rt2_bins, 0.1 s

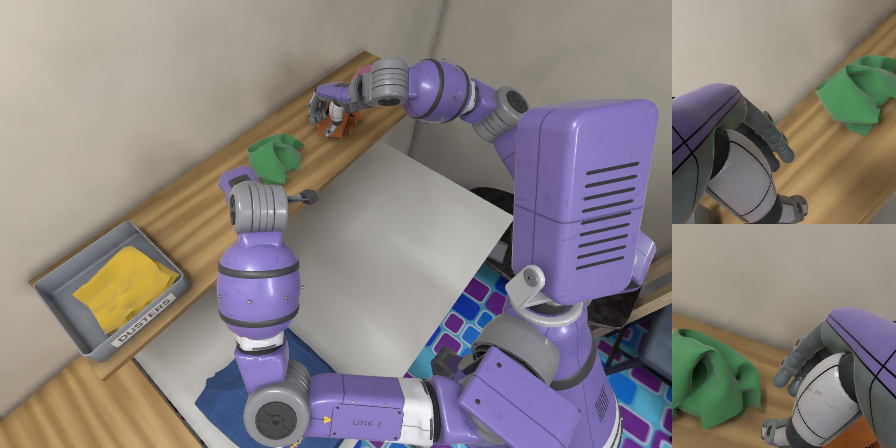R 643 -78 1262, 23 19 -95, 97 -17 20, 30, tips 15 24 124, 21 69 125, 4 69 125, -13 69 122. L 589 184 1265, 21 -7 -97, -92 32 -22, 32, tips 15 -24 124, 21 -70 125, 4 -70 125, -13 -71 121. Base. Camera 188 394 1826, 36 -42 -83, -75 -66 0

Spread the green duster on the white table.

0 134 127 127 132 131 119 176 128 128 128 128 128 128 128 128 128 128 128 128 128 126 127 127 126 125 171 128 128 128 128 128 128 128 128 128 128 128 128 128 128 128
